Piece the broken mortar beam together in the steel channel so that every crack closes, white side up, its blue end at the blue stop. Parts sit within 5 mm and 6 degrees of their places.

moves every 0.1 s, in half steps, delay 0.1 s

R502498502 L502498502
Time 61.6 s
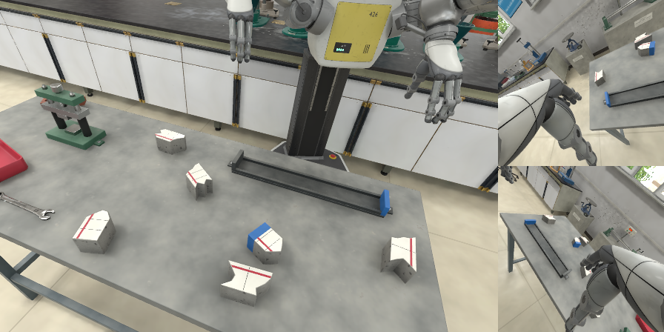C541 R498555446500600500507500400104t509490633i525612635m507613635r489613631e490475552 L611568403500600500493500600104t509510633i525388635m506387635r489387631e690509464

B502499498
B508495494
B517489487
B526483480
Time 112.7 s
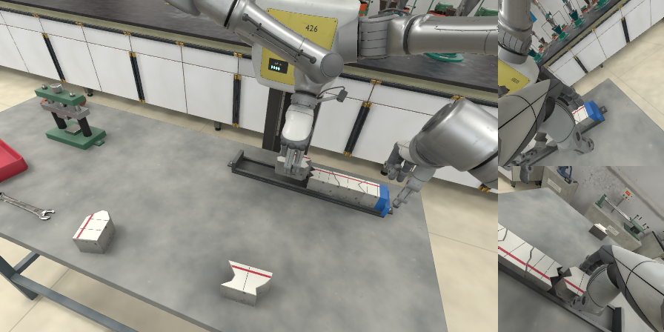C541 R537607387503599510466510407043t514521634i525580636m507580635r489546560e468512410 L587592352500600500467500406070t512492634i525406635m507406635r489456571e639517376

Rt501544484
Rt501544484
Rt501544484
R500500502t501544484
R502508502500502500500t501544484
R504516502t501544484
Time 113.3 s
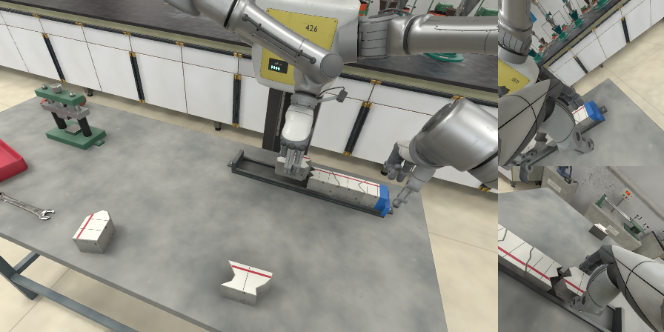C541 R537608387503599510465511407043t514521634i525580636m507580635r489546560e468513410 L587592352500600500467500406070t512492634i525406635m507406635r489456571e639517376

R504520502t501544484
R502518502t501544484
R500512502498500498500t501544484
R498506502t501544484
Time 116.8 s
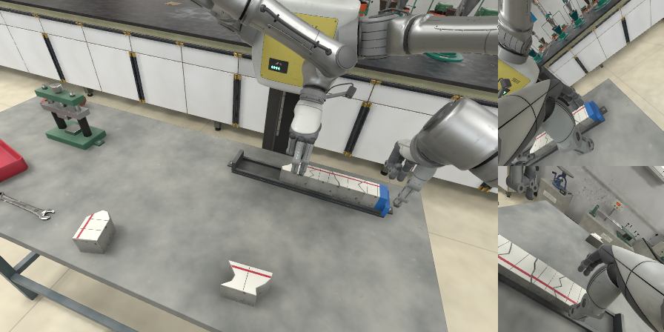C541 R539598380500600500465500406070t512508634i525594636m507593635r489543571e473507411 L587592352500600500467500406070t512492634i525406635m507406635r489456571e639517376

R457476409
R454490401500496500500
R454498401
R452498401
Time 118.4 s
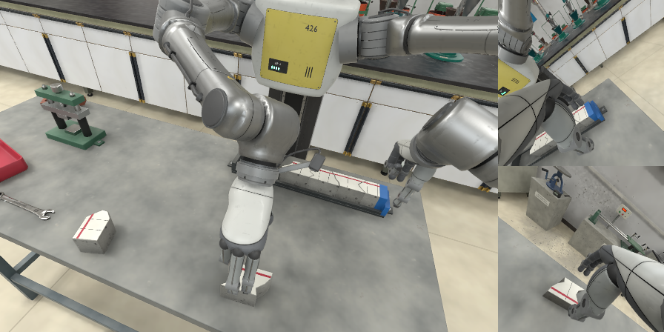C541 R505601309500600501472501404069t512508634i525594636m507593635r489543571e466532407 L587592352500600500467500406070t512492634i525406635m507406635r489456571e639517376

R500518504498498500500
R502506504
hold
hold
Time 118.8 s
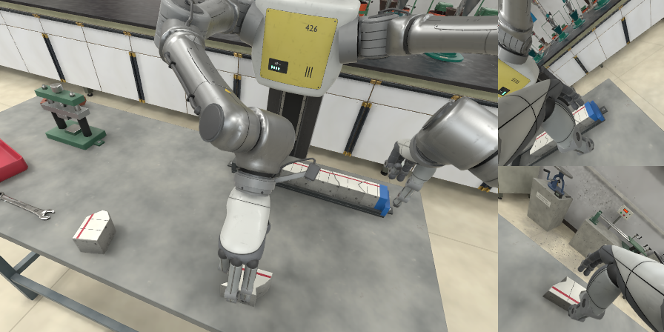C541 R505604309500600500473500404069t512508634i525594636m507593635r489543571e466534406 L587592352500600500467500406070t512492634i525406635m507406635r489456571e639517376

hold
hold
hold
R499498506 L498498504
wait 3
R500508502
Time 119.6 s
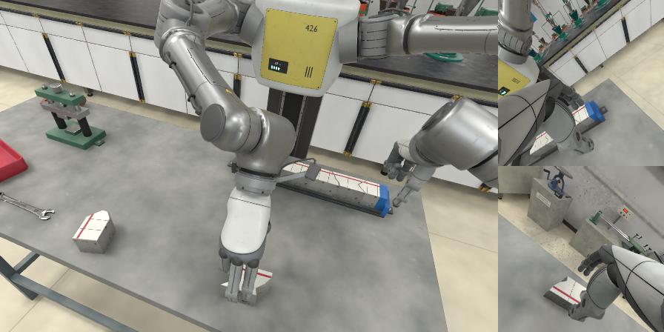C541 R505604309500600500473500404069t512508634i525594636m507593635r489543571e466534406 L587592352500600500467500406070t512492634i525406635m507406635r489456571e639517376

R500520504t500503500i500499500m500498500
R500532504t501505500i500496500m500495500
R500538504
R500538504t500502500i500501500m500499500
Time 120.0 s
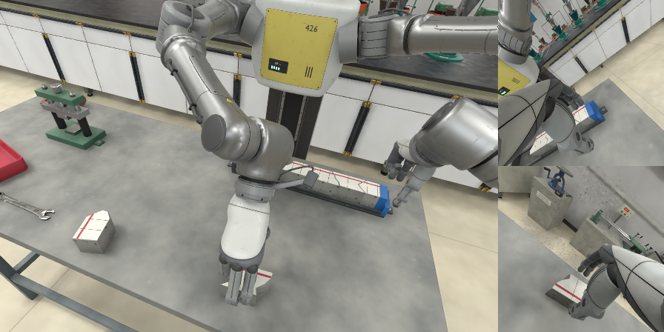C541 R505610309500600500473500404062t512512634i525591636m507589635r489543571e466537406 L587592352500600500467500406070t512492634i525406635m507406635r489456571e639517376

R500532504t500509500i500497500m500496500r500500499
R498520504t500501500i500499500m500498500r500500501
R498514504t500503500i500496500m500495500r500500501
Rt501503500i500495500m500495500
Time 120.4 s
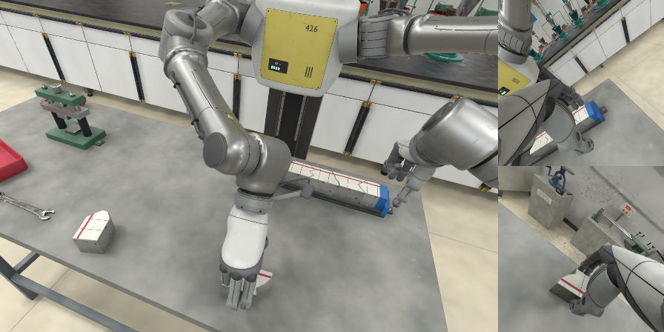C541 R505616309500600500473500404055t513516634i525588636m507585635r489543572e467540406 L587592352500600500467500406070t512492634i525406635m507406635r489456571e639517376

Rm500495500
Ri500495500m500495500
R500498504t500499500i500495500m500499500
Ri500495500
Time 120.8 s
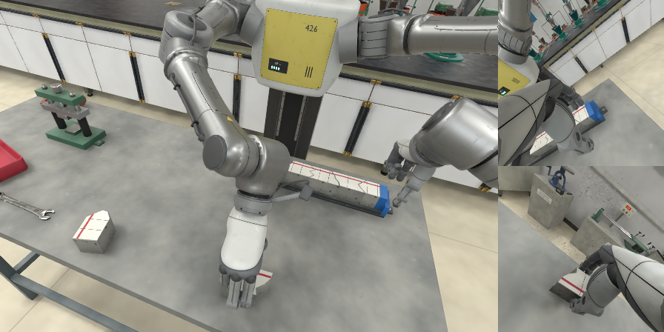C541 R505616309500600500473500404048t513517634i525582636m507582636r489543572e467540406 L587592352500600500467500406070t512492634i525406635m507406635r489456571e639517376

Ri500494500m500501500
Rt501513499i500495499m500494499r500500499
Rt503531494i499487497m499485496r500500497
Rt505545485i498480494m499479492
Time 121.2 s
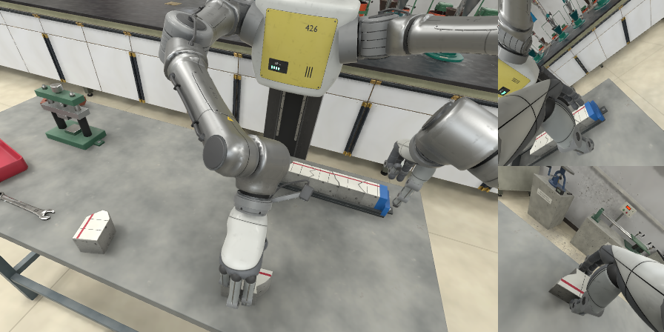C541 R505616309500600500473500404045t513519634i526580636m507580635r489543570e467541406 L587592352500600500467500406070t512492634i525406635m507406635r489456571e639517376

Rt505544484i498478494m499479492r500500497
Rt505545484i498476494m499477492r500500497
Rt505544484r500500497
Rt505544484r500500497
R500496502t505544483i497476493r500501497
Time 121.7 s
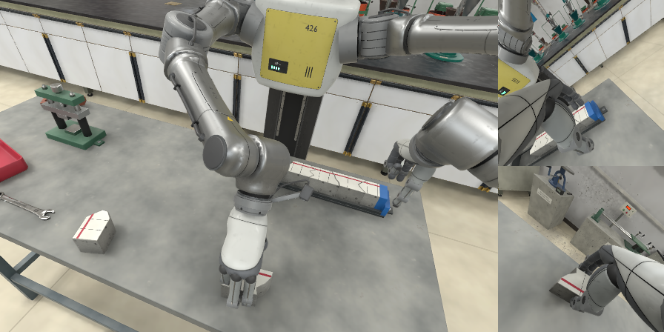C541 R505616309500600500473500404043t514521634i526580636m507580635r489543566e467541406 L587592352500600500467500406070t512492634i525406635m507406635r489456571e639517376

R500486502t505544483r500501497
R500470504t505544483r500501497
R500448504t505544483m499476491
R499432506t505544483r500501498
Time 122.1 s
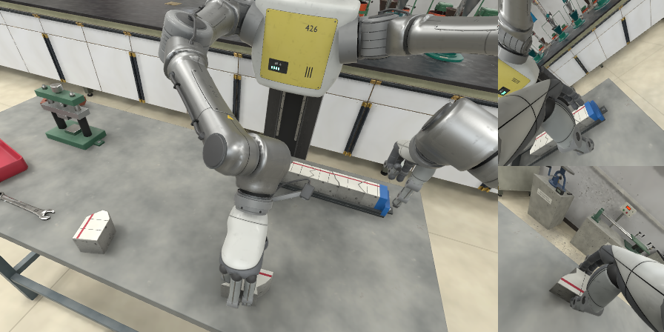C541 R505613309500600500473500404043t514521634i526580636m507581635r489545562e466538406 L587592352500600500467500406070t512492634i525406635m507406635r489456571e639517376

R499414508t505544484
R500410518t505544484r500502499
R505424549t505544483
R510452579502502500500t505544483
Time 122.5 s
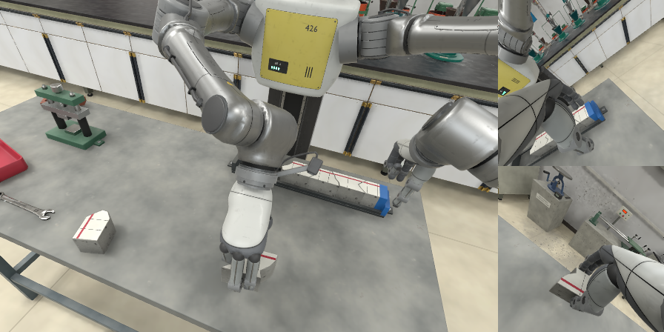C541 R506597311500600500473500404043t514521634i526580636m507580635r489546560e462527408 L587592352500600500467500406070t512492634i525406635m507406635r489456571e639517376

R512476602504504498500t505544483
R515490610506504499500t505544483
R515496610506502499500t505544483
R515500610506502499500t505544483
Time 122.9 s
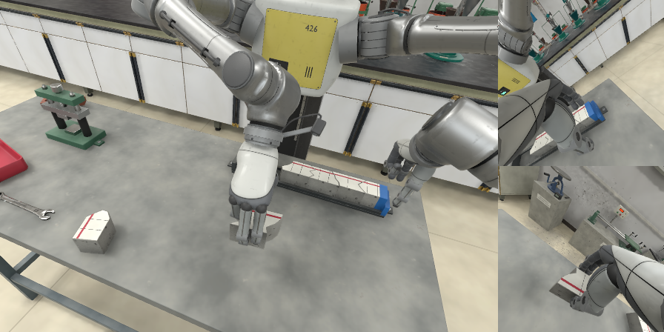C541 R509593331501600501471502404043t514521634i526580636m507580635r489547560e453517414 L587592352500600500467500406070t512492634i525406635m507406635r489456571e639517376

R513498610506504499500t505544483e478466520
R515498612506504499500t505544483
R515498612506504499500t505544483
R515500612508502499500t505544483
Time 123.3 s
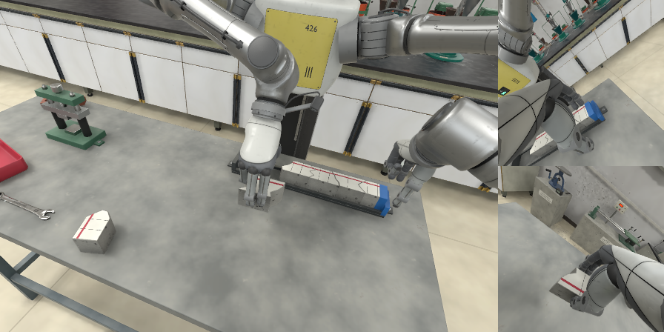C541 R512593353502600504469504405043t514521634i526580636m507580635r489547560e448509418 L587592352500600500467500406070t512492634i525406635m507406635r489456571e639517376

R515498610506502499500t505544483
R515498610506504501500t505544483
R517500612506504501500t505544484
R517502608506502499500t505544484
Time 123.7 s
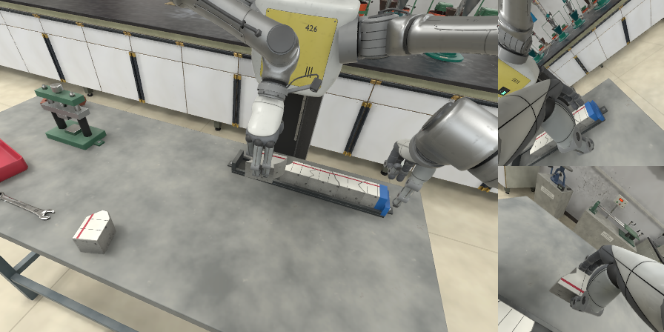C541 R516594375503600507467507406043t514521634i526580636m507580635r489547560e448505421 L587592352500600500467500406070t512492634i525406635m507406635r489456571e639517376

R516516596506502499500t505544483e513496495
R514532578t505544483e522510486
R513546546504502500500t505544483e522524478
R508546517t505544483e516534480
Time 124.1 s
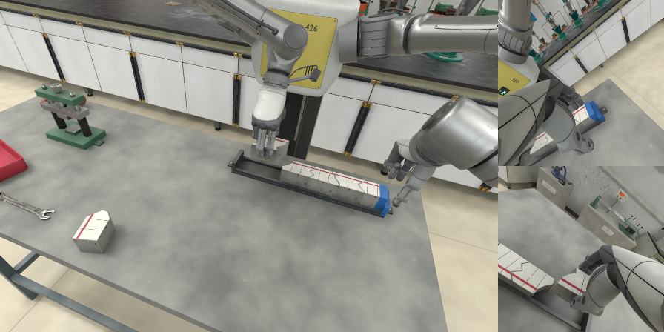C541 R519598393503600509466509407043t514520634i526580636m507580635r489547560e451506419 L587592352500600500467500406070t512492634i525406635m507406635r489456571e639517376

R506538505t505544483e512530483
R502526502t505544483e507522489
R502512502t504544484m499477492e503512494
Rt504544484
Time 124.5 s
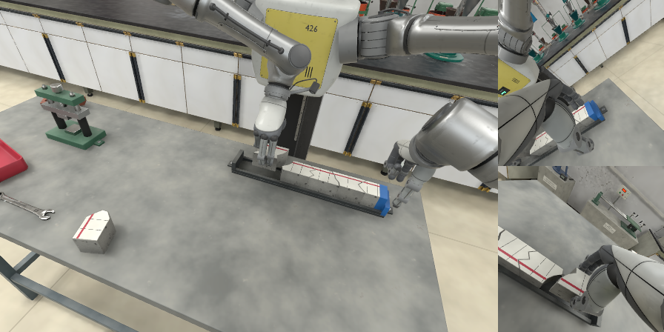C541 R521606393503599510465510407043t514521634i526580636m507580635r489547560e453510416 L587592352500600500467500406070t512492634i525406635m507406635r489456571e639517376

Rt504544483
Rt504544483
Rt505544483
Rt505544483
Rt505544483
R498496502t505544483
Rt505544483
Rt505544483
Rt505544483
Rt505544483
R500502502t505544483
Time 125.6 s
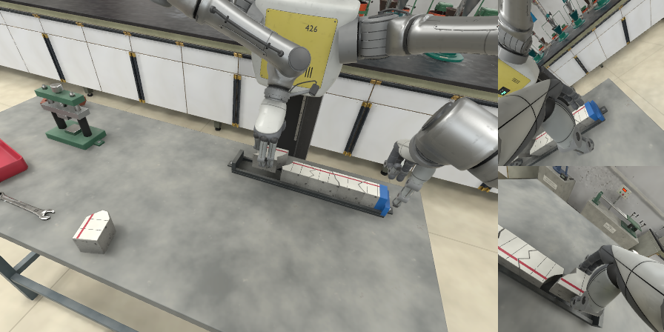C541 R521606393503599510465510407043t514521634i526580636m508580635r489547560e453510416 L587592352500600500467500406070t512492634i525406635m507406635r489456571e639517376

R500510504500504498500t505544483
R500518504502506498500t505544483
R502520502t505544483
R502518502t505544483
